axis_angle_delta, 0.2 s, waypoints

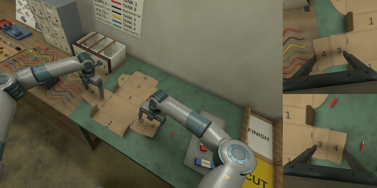R 642 -97 901, 1 3 -100, -15 -99 -3, 114. L 702 307 903, -1 -3 -100, -15 -99 3, 114. Base. Camera 244 -118 1687, 59 14 -80, 36 -93 10

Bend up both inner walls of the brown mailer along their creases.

right position: 0.2 2.2 2.0; rotation: 0.77 0.17 -0.62 1.1; gripper: 8.0
left position: -0.2 -2.2 2.0; rotation: -0.69 -0.72 0.03 0.8; gripper: 8.0
base: 0.0 -0.1 0.0
